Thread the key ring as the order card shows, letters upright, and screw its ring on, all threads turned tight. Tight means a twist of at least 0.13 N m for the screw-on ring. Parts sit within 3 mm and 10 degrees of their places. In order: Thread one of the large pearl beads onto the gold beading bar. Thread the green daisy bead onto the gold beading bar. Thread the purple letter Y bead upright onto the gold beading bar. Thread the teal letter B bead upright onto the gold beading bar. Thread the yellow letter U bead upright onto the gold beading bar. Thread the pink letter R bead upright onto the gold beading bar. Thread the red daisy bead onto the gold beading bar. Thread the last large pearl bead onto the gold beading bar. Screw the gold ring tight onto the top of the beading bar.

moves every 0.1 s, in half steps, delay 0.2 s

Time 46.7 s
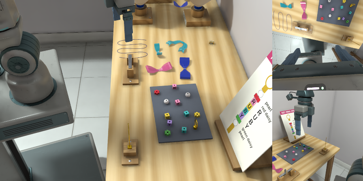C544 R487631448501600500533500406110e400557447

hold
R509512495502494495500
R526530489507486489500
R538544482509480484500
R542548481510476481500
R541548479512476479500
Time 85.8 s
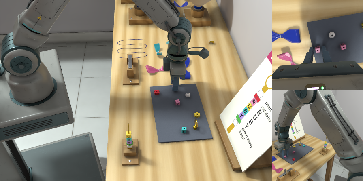C544 R530696453500600500501500400025e464579463

hold
hold
R500500500500500500475
hold
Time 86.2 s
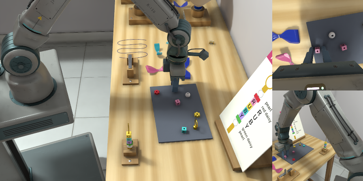C544 R530697453500600500501500400025e465580462

hold
hold
R499496498
R494474489
R485450476
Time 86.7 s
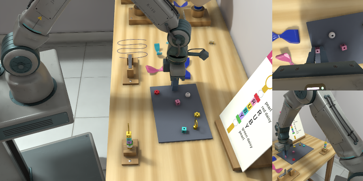C544 R530697453500600500501500400013e465580462

R474436456
R466434440
R459436428500500500500
R455440423
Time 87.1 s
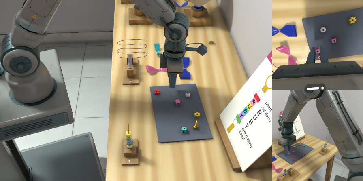C544 R526686447500600500501500400013e459575460

R454444419
R451448418
R451454416
R450458414
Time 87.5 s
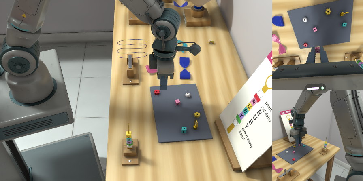C544 R516674430501600500502500400013e447567452

R450462414
R449466412500500500500
R449472412
R449476412
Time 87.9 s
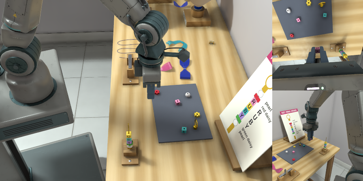C544 R506665411501600500501500400013e438563446

R454482419
R458490426
R468496439500498500500
R475500454
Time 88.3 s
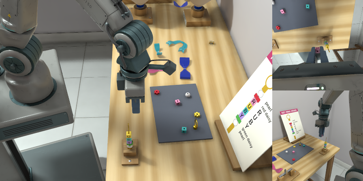C544 R495660393501600500502500400013e433561441

R485500476
hold
hold
hold
